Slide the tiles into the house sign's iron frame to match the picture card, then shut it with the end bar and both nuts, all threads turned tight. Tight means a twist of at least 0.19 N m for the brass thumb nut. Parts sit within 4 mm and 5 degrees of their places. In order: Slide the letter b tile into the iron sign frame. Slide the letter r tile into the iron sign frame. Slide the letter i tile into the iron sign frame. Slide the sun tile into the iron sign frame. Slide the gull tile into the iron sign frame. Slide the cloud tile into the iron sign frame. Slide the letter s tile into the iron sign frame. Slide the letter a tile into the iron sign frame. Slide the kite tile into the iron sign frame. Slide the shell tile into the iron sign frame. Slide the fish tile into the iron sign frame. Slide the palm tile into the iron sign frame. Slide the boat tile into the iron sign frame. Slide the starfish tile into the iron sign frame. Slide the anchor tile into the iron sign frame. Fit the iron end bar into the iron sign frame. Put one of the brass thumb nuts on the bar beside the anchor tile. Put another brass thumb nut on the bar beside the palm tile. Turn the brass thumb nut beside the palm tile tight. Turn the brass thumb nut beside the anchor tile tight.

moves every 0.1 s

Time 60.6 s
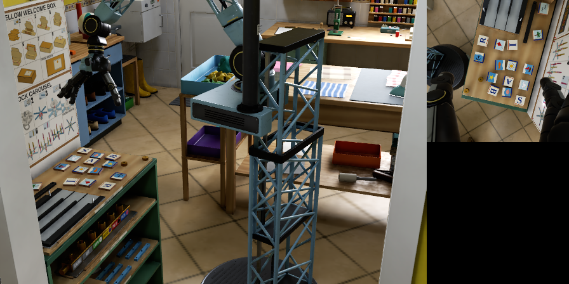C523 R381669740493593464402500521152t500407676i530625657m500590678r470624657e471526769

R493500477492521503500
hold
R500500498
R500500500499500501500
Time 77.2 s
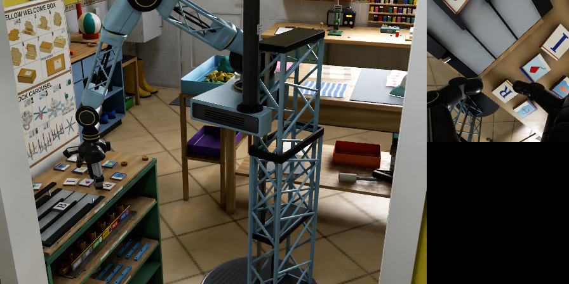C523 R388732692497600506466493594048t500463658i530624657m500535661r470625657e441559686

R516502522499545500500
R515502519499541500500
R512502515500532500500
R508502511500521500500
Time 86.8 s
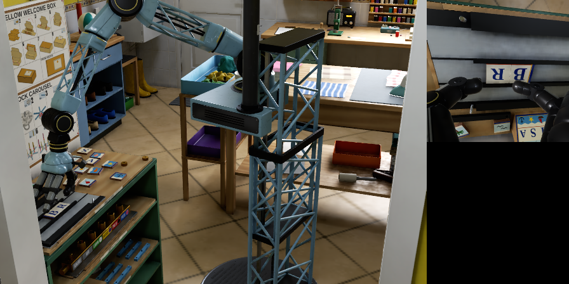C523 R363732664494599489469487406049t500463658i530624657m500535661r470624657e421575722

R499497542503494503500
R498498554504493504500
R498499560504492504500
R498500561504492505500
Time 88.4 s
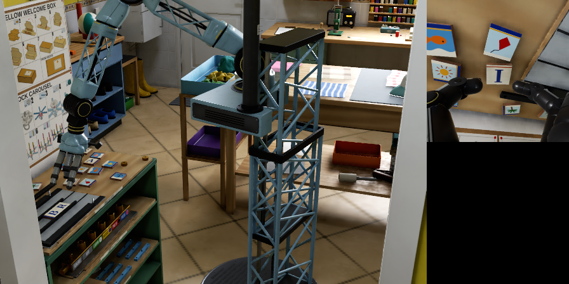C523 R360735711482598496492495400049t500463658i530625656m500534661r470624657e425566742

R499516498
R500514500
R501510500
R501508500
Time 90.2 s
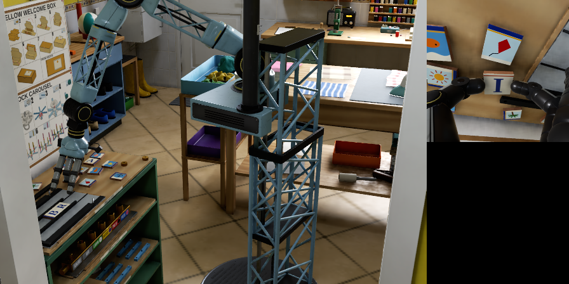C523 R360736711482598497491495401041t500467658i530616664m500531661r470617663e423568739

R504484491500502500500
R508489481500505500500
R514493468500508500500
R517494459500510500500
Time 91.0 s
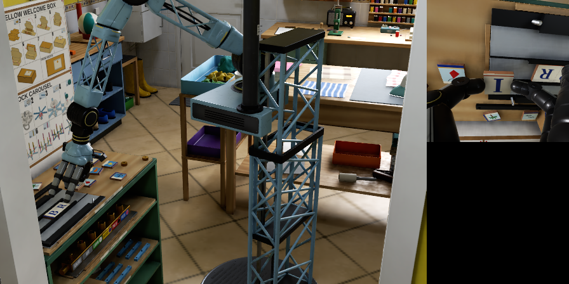C523 R371732685481598501469495405041t500467658i530613666m500531661r470612666e431561711

R506501488
R502500496
Ri500499500
hold
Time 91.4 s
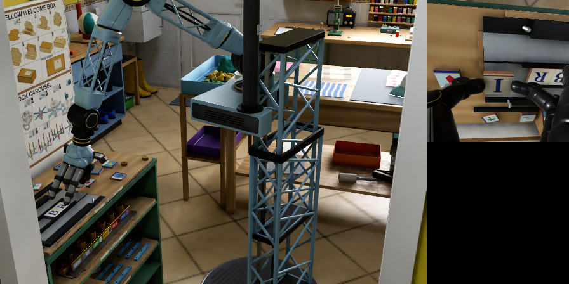C523 R372732683481598501468495405041t500467658i530614666m500531661r470612666e432561707

R500501501500501499500
R500507500499502496500t500502499r500501499
R500512500498502493500i500501499m500497499r500502499
R499514501497501493500i500502499
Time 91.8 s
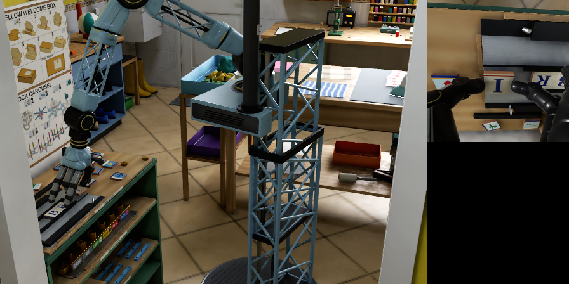C523 R372735683488599500465496406041t500467658i530613666m500531661r470614665e428564712

R500511501497501495500i500503498r500502498
R500507500r500502499
R500505500r500502498
R500503500i500501499
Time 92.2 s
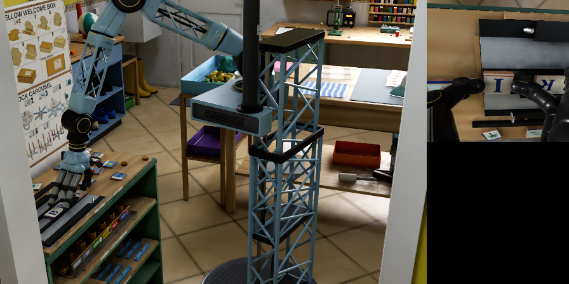C523 R372739683491600498465495407041t500467658i530616664m500531661r470616664e424569718

hold
R499500501i500501500r500501499
R498500501501500501500i500501500
R499501501502500504500r500501499e505496482
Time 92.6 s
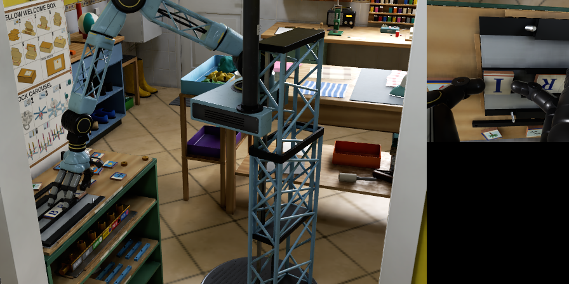C523 R372739683490599498465495407041t500467658i530619662m500532661r470617663e424569717

R502502499504500508500t500501500i500501499e511493463
R502501498503500508500m500499500
R501501497t500499500i500498501m500501500r500500501
hold
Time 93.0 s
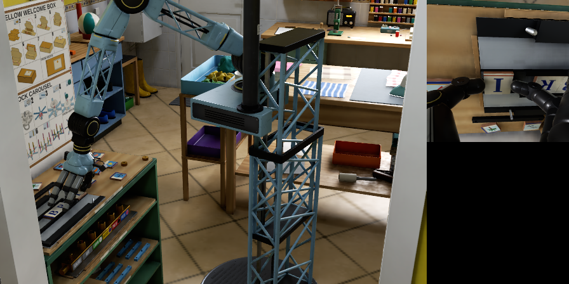C523 R372739682482598500466494406042t500467658i530620661m500532661r470618662e428566707

Rr500499501
Rt500498500i500500501m500502500r500499500
Rt500497500i500501500m500503500r500501499
Rt500497500r500500499
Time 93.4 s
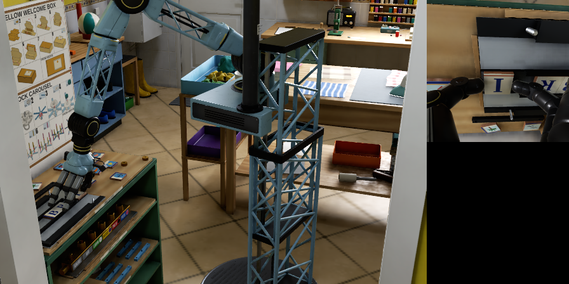C523 R372739682482598500466494406046t500465658i530622659m500534661r470617663e428566706

Ri500496503
Ri500497502
R498500499498500497500t500499500i500499501
R496500498495499494500i500499501
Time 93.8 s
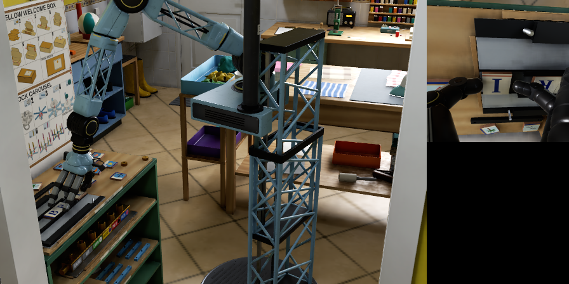C523 R372739682484599498466493406049t500463658i530618663m500535661r470616663e427567709

R493499498493499492500i500501499e484513551
R494498497493499492500i500498501e486514548
R495497492493499493500i500500499r500501500e489515539
R491498482495500495500i500502499r500502499e492513513
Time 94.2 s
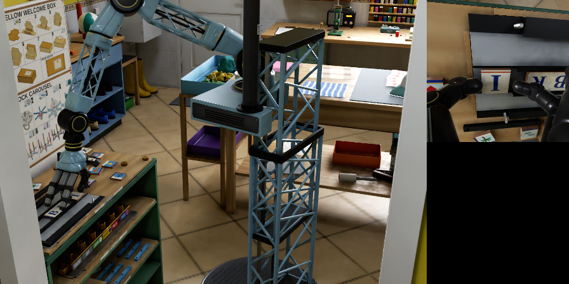C523 R369738679494599489466488407049t500463658i530617663m500535661r470617663e421572728

R488499470e495512490
R487500460
R487501463
R489499471
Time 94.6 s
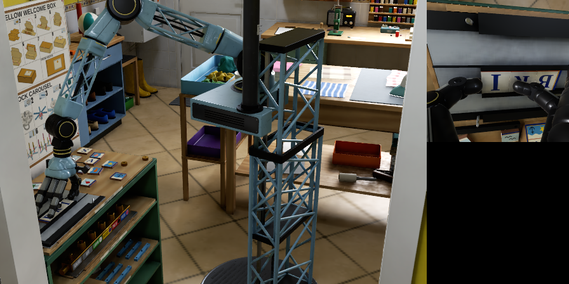C523 R364739664496599488466487407049t500463658i530620661m500535661r470618662e419578721

R493499480
R497499490
hold
hold
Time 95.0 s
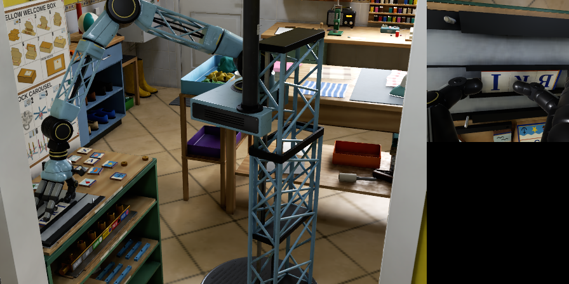C523 R362738660496599488466487407049t500463658i530620661m500535661r470618662e419579718

Ri500502498r500503498
Ri500503497r500505497
R500500500i500504496r500505496
R500497500r500503497
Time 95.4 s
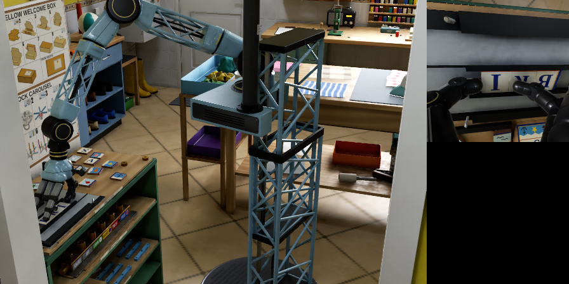C523 R362738660496599488466487407049t500463658i530623659m500535661r470622660e419579718

R500493500r500502498
R500487500r500505496
R500483500i500501499r500505496
R500484507
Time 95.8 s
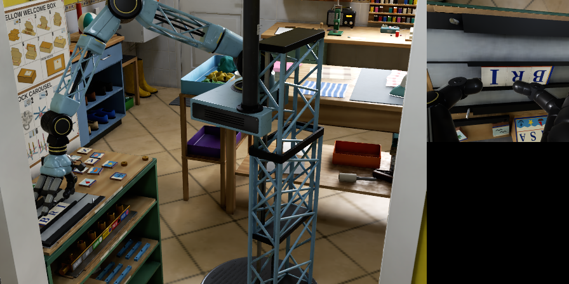C523 R362733660495599488466487407049t500463658i530624657m500535661r470624657e420576719

R501492518501500500500
R500497534
R500498547502499499500
R500498558
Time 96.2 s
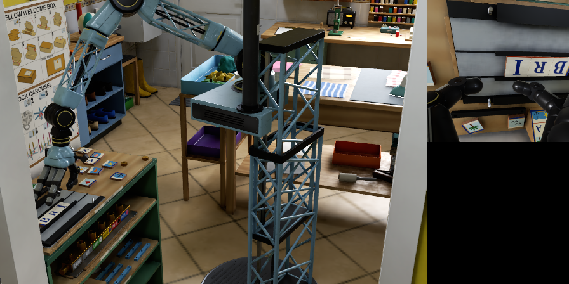C523 R362731676496599490467489406049t500463658i530624657m500535661r470623658e422572727

R499499563502500499500
R499499565503500499500
R499499564503500498500
R500501564503500498500
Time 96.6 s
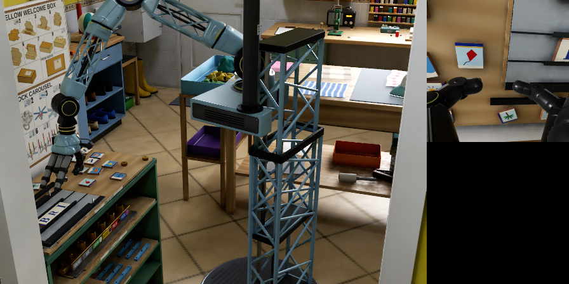C523 R362731703497600493467493406049t500463658i530624657m500535661r470623658e423569742

R500502566
R499501563502500499500
R499501560503500499500
R500502549
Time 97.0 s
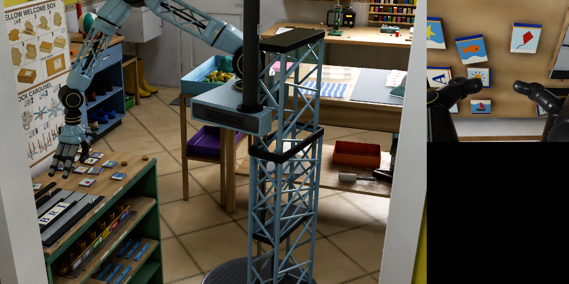C523 R362732729498600496467496406049t500463658i530624657m500535661r470623658e425569758

R500503537
R500502523501500500500
hold
hold
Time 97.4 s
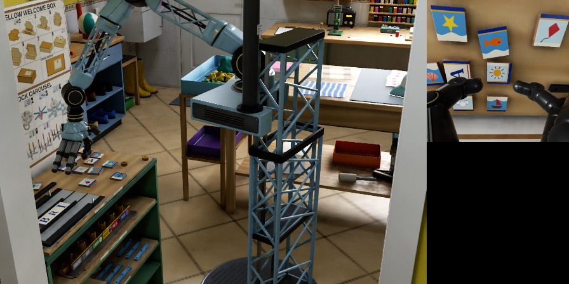C523 R362732737499600497467497406049t500463658i530624657m500535661r470623658e427570764

hold
hold
R500508500501501500500
R500515499
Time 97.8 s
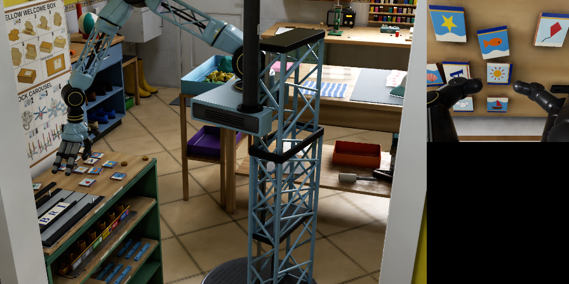C523 R362735737499600498466498406049t500463658i530624657m500535661r470623658e426570763

R500518499
R500514500
R501511501
R500507500t500502499m500498499
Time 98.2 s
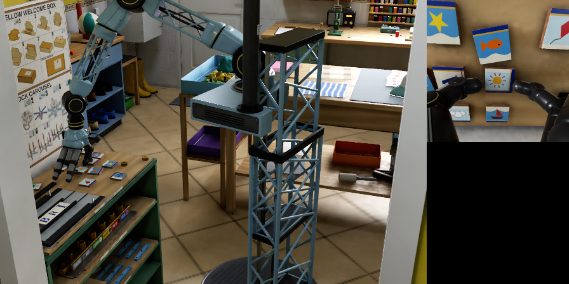C523 R362740737499600498466498406049t500463658i530624657m500535661r470623658e423575762

R500504500t500505499m500495499
Rt500505500
Rm500499500
Rt500503500m500501500
Ri500499501m500498500r500501499
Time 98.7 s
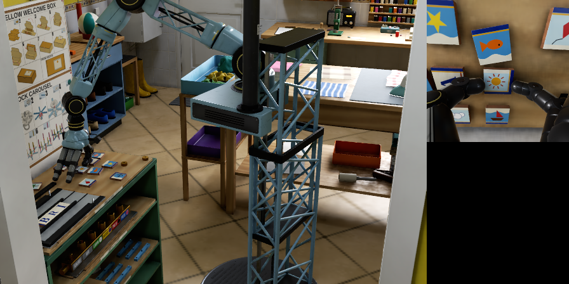C523 R362741737499600498466498406042t500467658i530624657m500533660r470623658e423575761

R500499500i500497503m500497499r500499501
R500495500i500496503r500498501
R500491500i500495504r500498502
R500485500i500495504
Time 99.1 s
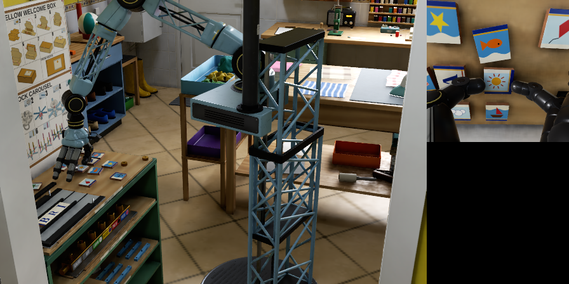C523 R362738737498600498466498406041t500467658i530620660m500532660r470621660e424574762

R500482498r500496503
R500485488i500497503r500499501
R498491476
R496493459
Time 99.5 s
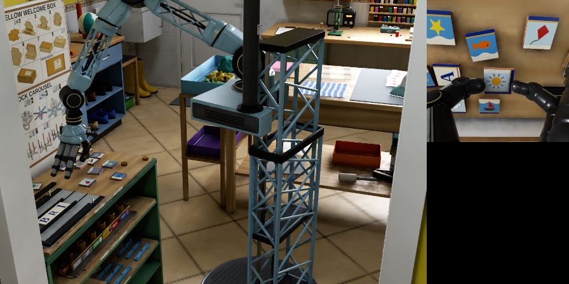C523 R361733730498600498466498406041t500467658i530617663m500532660r470619662e425570759

R496493447
R497495442
R497497442
R495499442
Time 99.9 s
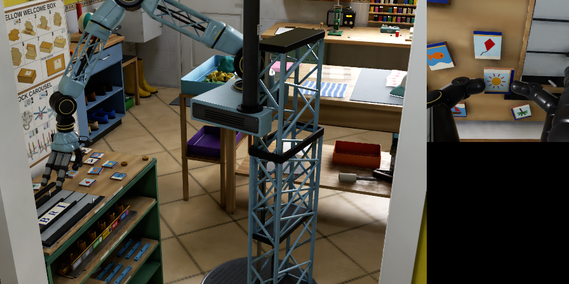C523 R359731706499600498466498406041t500467658i530616664m500532660r470620661e423570744

R495500444
R497502454
R498502467499500500500
R499501483
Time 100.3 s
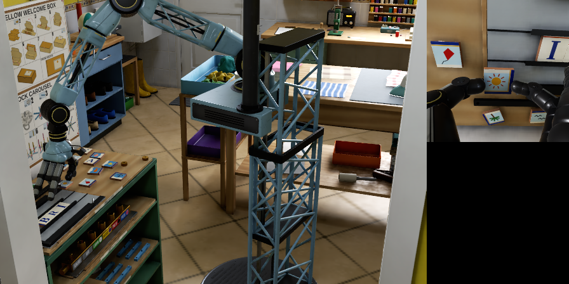C523 R358732688499600498466498406041t500467658i530616664m500532660r470620661e421573731

hold
hold
hold
R500506501501500504500
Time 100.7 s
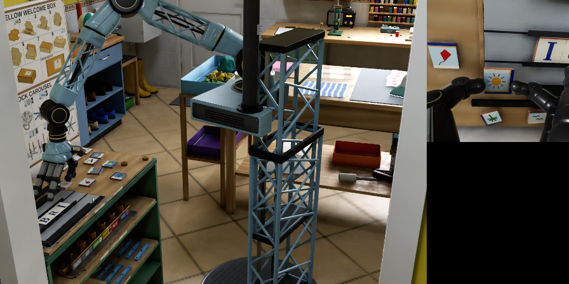C523 R358732688498600498466497406041t500467658i530616664m500532660r470620661e421574731

R500512501502500507500
R501514500502500506500m500498500
R500512500502500504500i500501499
R501509501
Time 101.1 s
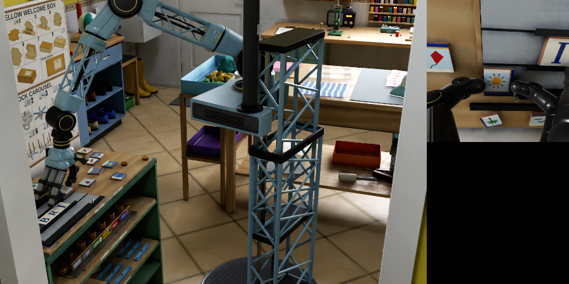C523 R358738688491600500466497406041t500467658i530617663m500532661r470620661e421574723

R501505500
hold
hold
R501501499
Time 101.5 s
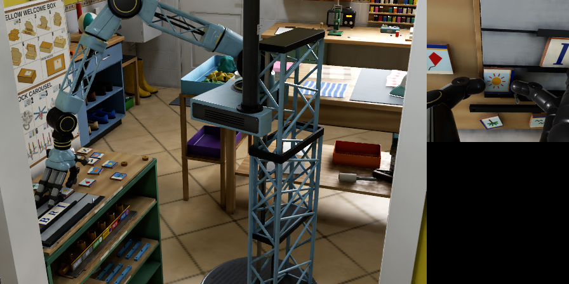C523 R358739688491600500466497406041t500467658i530619662m500532661r470620661e421574723

R503501499
R501502500499500496500
R499502500498500492500i500499501m500499499
R498502502499500493500t500501500m500499500
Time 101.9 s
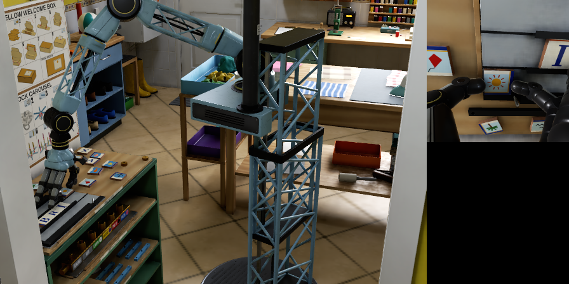C523 R358739688497600497466497406041t500468658i530620661m500532661r470620661e419577728

R499501500t500499500i500499500m500501500
Ri500499501
Rt500498500m500502500
Rt500498500
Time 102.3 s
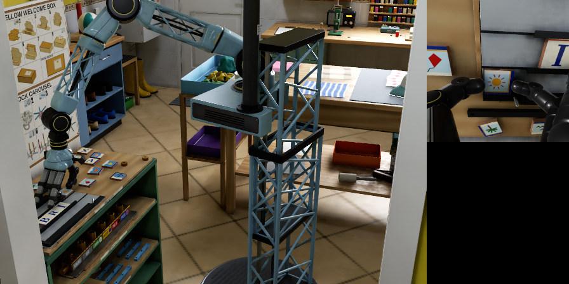C523 R358739688499600497466497406043t500467658i530621661m500533661r470621661e418579729

Rt500497500m500503501
Rt500497500i500499500m500502500
R499499498498500500500
R497498493493499502500i500499501r500499501
R494497486491499503500i500501500r500501500
